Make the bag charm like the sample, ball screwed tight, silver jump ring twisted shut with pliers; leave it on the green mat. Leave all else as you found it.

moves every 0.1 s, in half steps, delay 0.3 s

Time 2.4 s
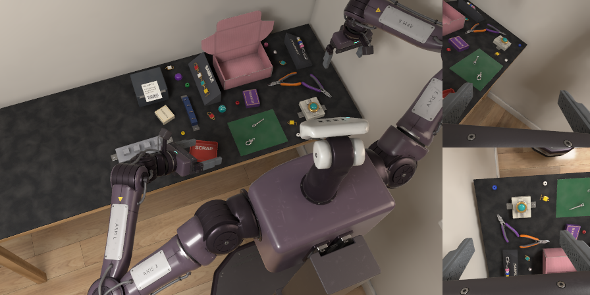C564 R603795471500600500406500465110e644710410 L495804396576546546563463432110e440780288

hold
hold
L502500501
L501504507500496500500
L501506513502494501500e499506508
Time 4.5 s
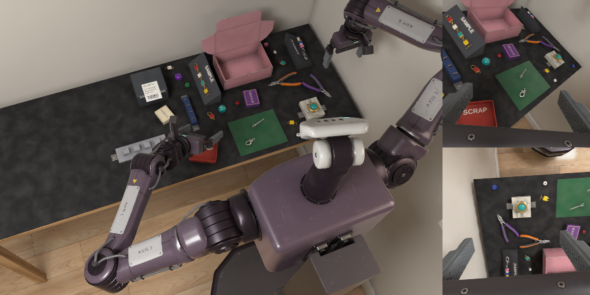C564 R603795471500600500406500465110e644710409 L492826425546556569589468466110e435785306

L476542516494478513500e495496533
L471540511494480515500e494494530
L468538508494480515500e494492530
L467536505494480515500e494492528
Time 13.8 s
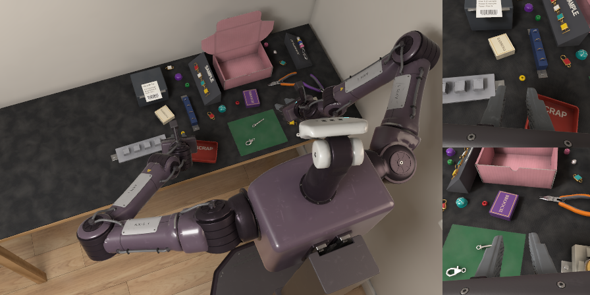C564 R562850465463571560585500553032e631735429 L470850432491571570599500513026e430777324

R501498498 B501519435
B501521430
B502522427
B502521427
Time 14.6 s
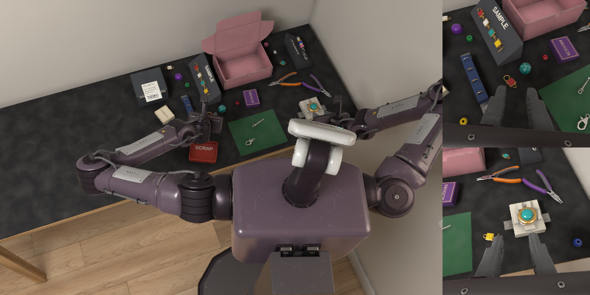C564 R600850451489571570599500516032e650735389 L502850457519571568596500474026e424777376

B501511462
B500508474
B500504487
B503503491
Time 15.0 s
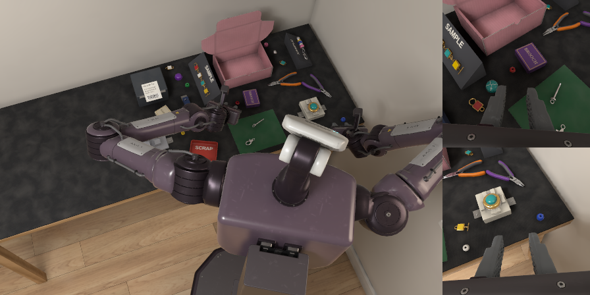C564 R612850442500571570600500500032e652735375 L517850463529571564591500459026e426777391

B512507480
B520512466
B523514462
B517511472
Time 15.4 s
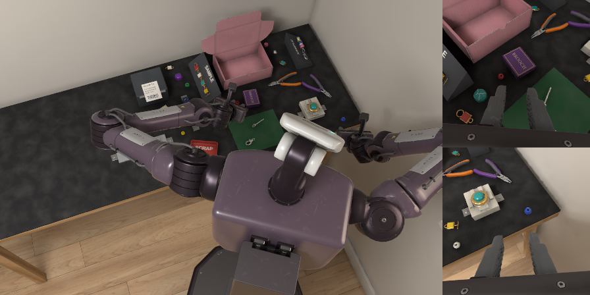C564 R617850438505571571600500494032e653735369 L523850465533571562588500453026e429777403

hold
hold
hold
hold
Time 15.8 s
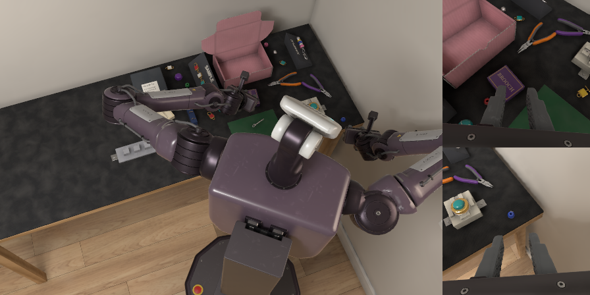C564 R625851441511571569599500484032e654735368 L534851476539571559584500445026e433778419

hold
hold
hold
hold
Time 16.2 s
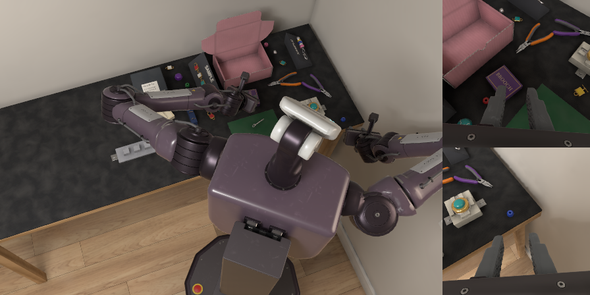C564 R625850438511571570599500484032e654735367 L534850473539571559584500445026e433777418

hold
L499496493
L500500496499500502500
L501508492492502508500
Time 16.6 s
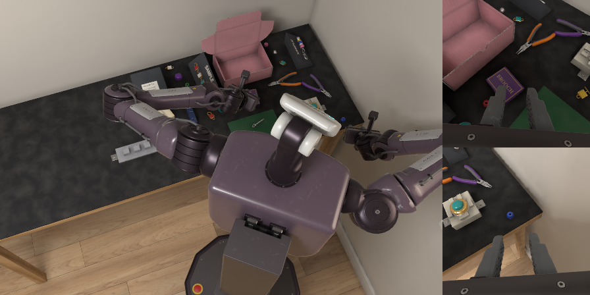C564 R625851440511571569599500484032e654735367 L534851476539571559584500445026e433777419

L502514486487506514500
R500500500 L502520479483508519500
L501522472480510522500
L500522470476510525500
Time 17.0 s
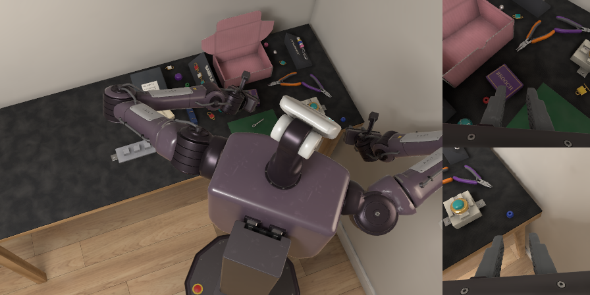C564 R625850439511571570599500484032e654735367 L534852474537575556583501444026e435778420

L499522471476510525500
L497522471477510523500
L497522471475510522500
L498522469474512524500
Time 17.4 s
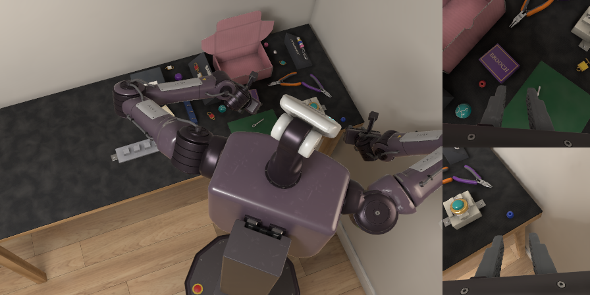C564 R625850439511571570599500484032e654735367 L535856469528586542578505438026e441780425

L498520469475512522500
L499518471476510520500e559496530
L499518473477510518500e556486531
L500516476479510517500e552484527
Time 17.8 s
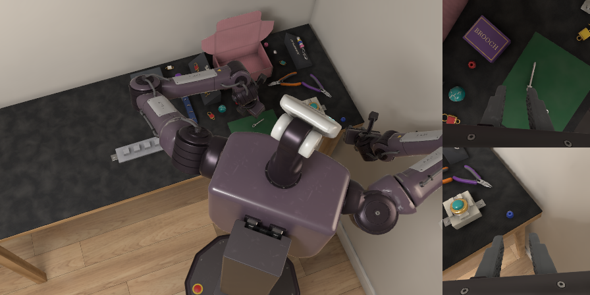C564 R625850439511571570599500484032e654735367 L534862463515596523572506431026e452783431

L499512478483508514500e547484523
L499508482484508511500e539488517
L497508486488506508500e530494511
hold
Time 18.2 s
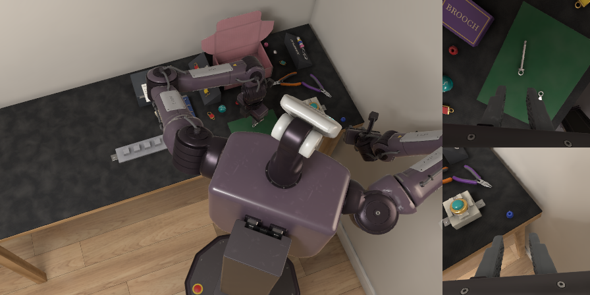C564 R625850439511571570599500484032e654735367 L534866457502600505566503425026e463781437

hold
hold
hold
L506518507e517498505
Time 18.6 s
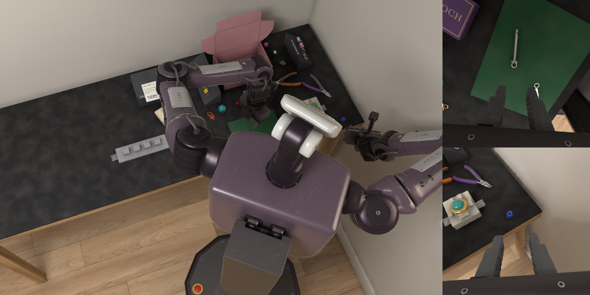C564 R625850439511571570599500484032e654735367 L534868455496600497562500422026e469779440

L513538516e531496509
L512546518e535496509
L509544515e534500506
L504536506e525506502
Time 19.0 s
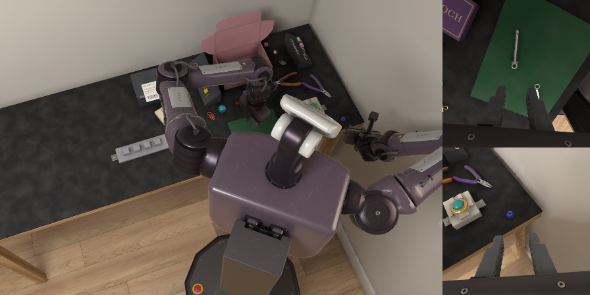C564 R625850439511571570599500484032e654735367 L535871456496600497562500422026e472779441

L500528500
L499516497
hold
L499498497
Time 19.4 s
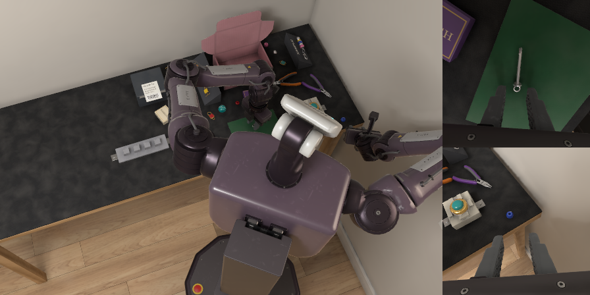C564 R625851439511571570599500484032e654735367 L537880459496600497562500422026e476780441

hold
L499498497500500500474
hold
hold
hold
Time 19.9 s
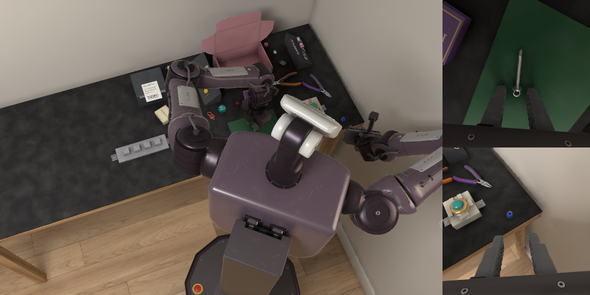C564 R625850439511571570599500484032e654735367 L537881459496600497562500422026e476780441

hold
hold
hold
hold
L498474499
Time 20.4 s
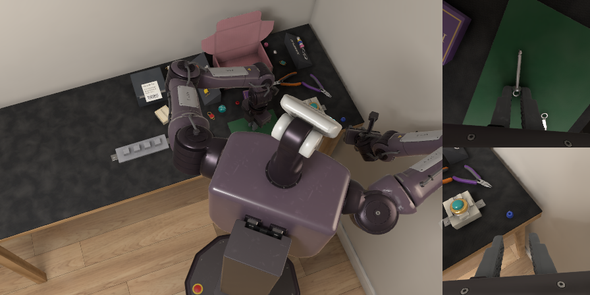C564 R625850439511571570599500484032e654735367 L537881459496600497562500422011e476780441

L501452498501500498500
L511456494501504487500
L524472491504508476500
L530480491505510469500
L530482491504512467500
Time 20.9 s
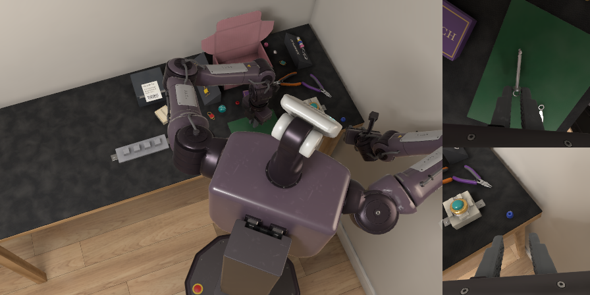C564 R625850439511571570599500484032e654735367 L538875458498600497562499422011e475778442

L533484490504512467500
L533484488505512467500
L533482488506510466500
L533482488506510466500
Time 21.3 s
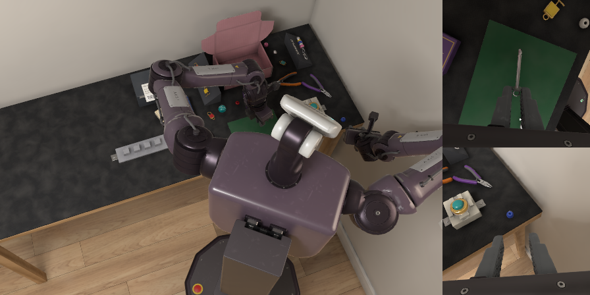C564 R625850439511571570599500484032e654735367 L545870457521598500554488417011e464777439

L533482490508510466500
L531482489510510467500
L531482489510508467500
L533480490510508467500
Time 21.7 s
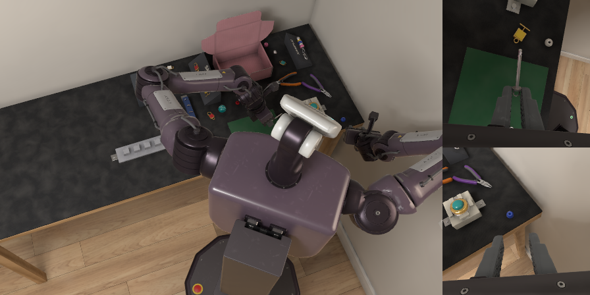C564 R625850439511571570599500484032e654735367 L553867455545589501542480412011e455778435

L531480489512508466500
L531480489512508466500
L531478489512508468500
L531478489510508467500
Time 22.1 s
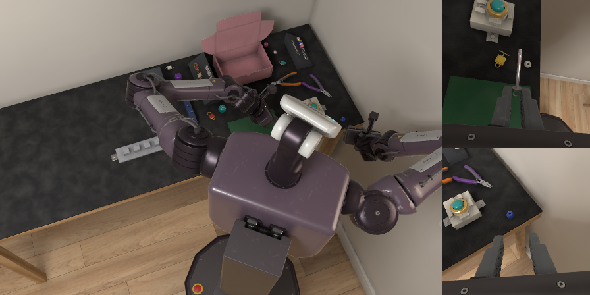C564 R625850439511571570599500484032e654735367 L561863452568573505529478407011e447781429

L529480489510508467500
L529478489512508468500
L529478489514506467500
L528478490514502467500
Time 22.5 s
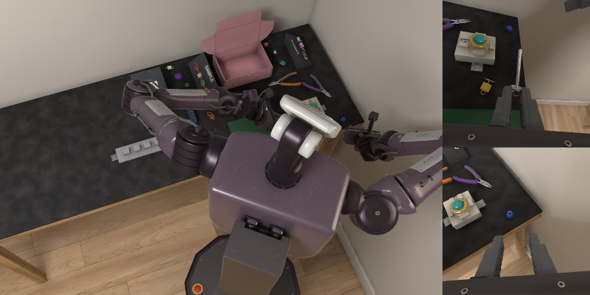C564 R625850439511571570599500484032e654735367 L567859451583556505519480404011e445784427

L527478488514502467500
L526478490514502469500
L526478490514502469500
L524478491513500471500
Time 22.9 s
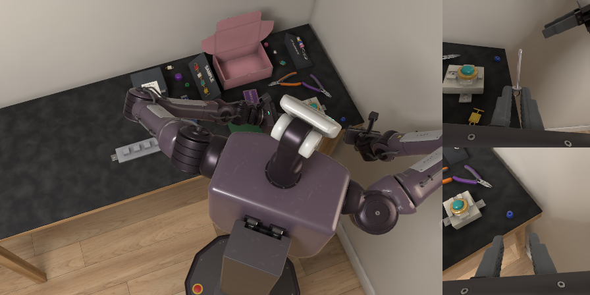C564 R625850439511571570599500484032e654735367 L573854449594533506511486402011e446789424

L520482489511500474500
L517484490512500477500
L515484491511500481500
L511488494506502485500
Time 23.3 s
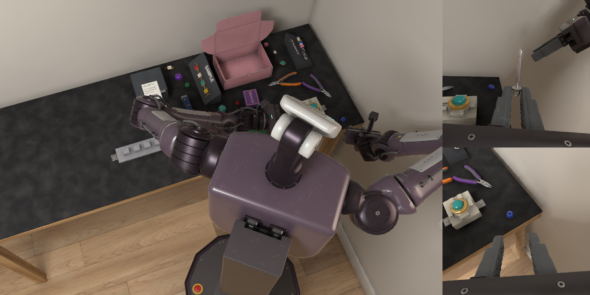C564 R625850439511571570599500484032e654735367 L580849447599508507508495400011e451798421

L506494496
L502498496502500496500
hold
hold
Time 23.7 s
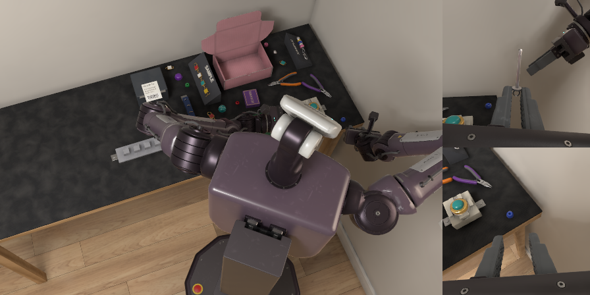C564 R625850439511571570599500484032e654735367 L582847446600497507507500400011e454802420

hold
L498498499
hold
L497498501
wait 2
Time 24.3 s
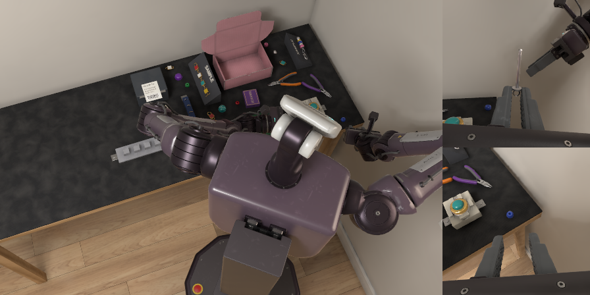C564 R625850439511571570599500484032e654735367 L582847446600496507507500400011e455802420

hold
B501501505
L499498497 B505503519
B509506537
B512509549
